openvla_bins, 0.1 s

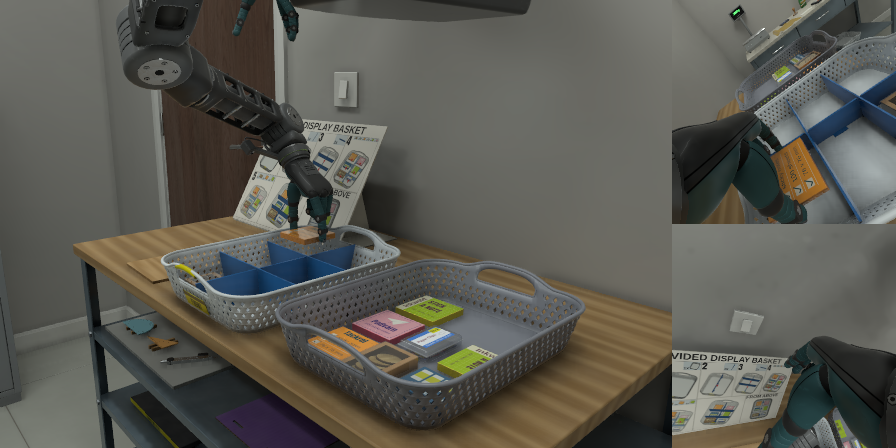R -155 -413 1229, -8 95 30, 99 3 16, 96, tips 15 -12 123, 21 106 124, 4 106 125, -13 107 122. L -54 13 1108, 0 97 24, -66 -18 73, 50, tips 15 -2 125, 15 -90 126, 6 -44 63, -10 -43 56. Base. Camera 367, 0 -97 -25

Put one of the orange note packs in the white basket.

128 128 128 128 128 128 255 128 128 128 128 128 128 128 128 128 128 128 128 128 136 130 128 129 129 93 128 128 128 128 128 128 128 128 128 128 128 128 128 128 128
